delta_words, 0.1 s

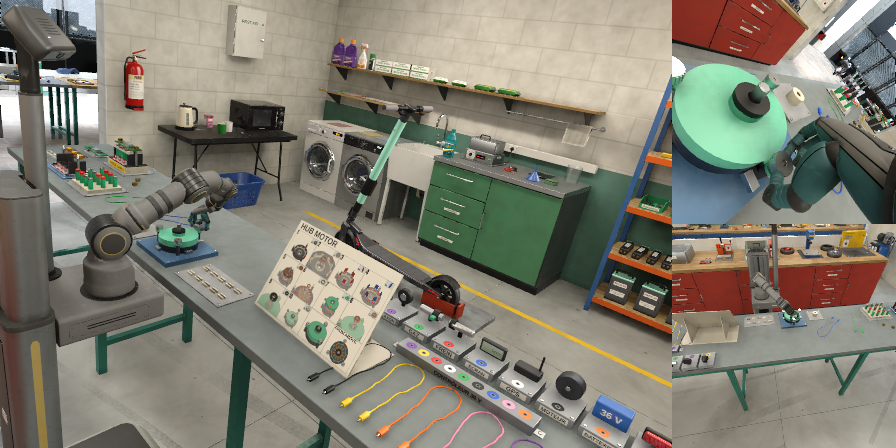R -424 706 1668, 1 100 0, -93 0 37, 11, tips 14 21 90, 14 55 91, 6 36 60. Base. Camera 773, 5 34 94, 99 -15 0

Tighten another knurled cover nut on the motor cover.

R right 1 near 1 cw 19 close 11t502520491i504481489m500500497 B500500500
